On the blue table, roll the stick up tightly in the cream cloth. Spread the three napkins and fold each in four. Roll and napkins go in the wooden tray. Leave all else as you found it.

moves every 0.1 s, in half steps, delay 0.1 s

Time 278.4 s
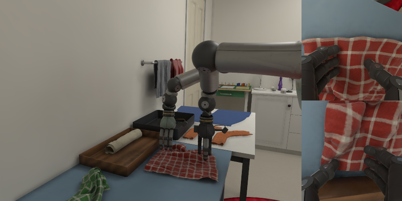C511 R518606499494597478476477405044t500468645i523530647m500530647r477530647e592505517 L560606473499600493478493403043t500531645i523470646m500470646r477471646e543498416

L510500488500510500500
L511500485500510500500
L511502485500508500500
L512502487500508500500
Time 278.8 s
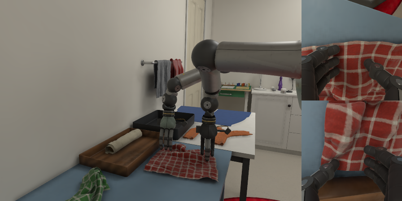C511 R518606499494597478476477405044t500468645i523530647m500530647r477530647e592505517 L562606471498600494471493404043t500531645i523470646m500470646r477471646e543498415

L512500487500508500500
L512500489500508500500
L510502492500508500500
L510502492500506500500
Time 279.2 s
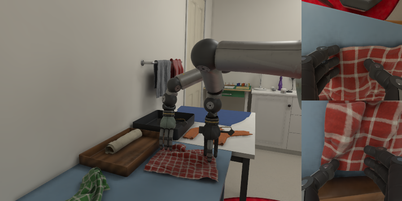C511 R518606499494597478476477405044t500468645i523530647m500530647r477530647e592505517 L565606468498600494466493406043t500531645i523470646m500470646r477471646e542497414

L507502494
L505502497
L503502497
hold
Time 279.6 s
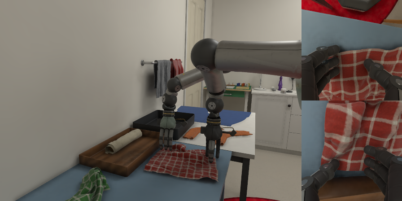C511 R518606499494597478476477405044t500468645i523530647m500530647r477530647e592505517 L566606467498600494464493407043t500531645i523470646m500470646r477471646e542497414

hold
L500486508506500499500
L500472518511500496500
L500472539515498495500e493486487
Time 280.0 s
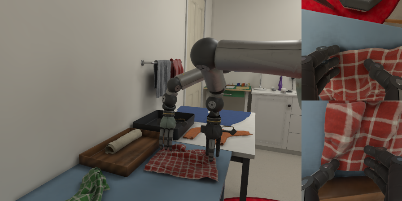C511 R518606499494597478476477405044t500468645i523530647m500530647r477530647e592505517 L566603470499600498464498407043t500531645i523470646m500470646r477471646e541496412

L502482557517496494500e502492502
L505494571515494495500
L505504571513492495500
L504514558
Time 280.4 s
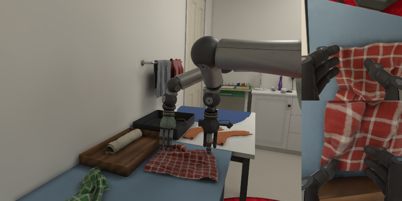C511 R518606499494597478477477405044t500468645i523530647m500530647r477530647e592505517 L566601484503600509468510406043t500531645i523470646m500470646r477471646e542497415

L507520542
L505518523
L502516510
L500514502
